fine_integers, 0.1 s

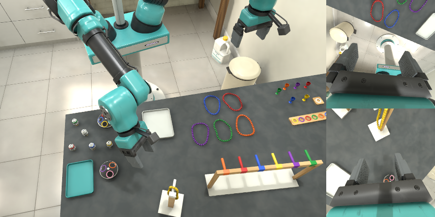R 868 -178 995, 54 14 -83, 58 -77 25, 60. L 673 292 1157, 0 0 -100, 0 -100 0, 94. Camera 1138 -224 1660, -51 22 -83, 39 92 0
86753,-17781,99473,27612,10357,8993,5977,67315,29159,115735,31401,-18,8,9400

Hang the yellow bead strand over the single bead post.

86438,-17767,99612,27726,10353,8790,5977,67322,29159,115737,31405,-17,12,9400
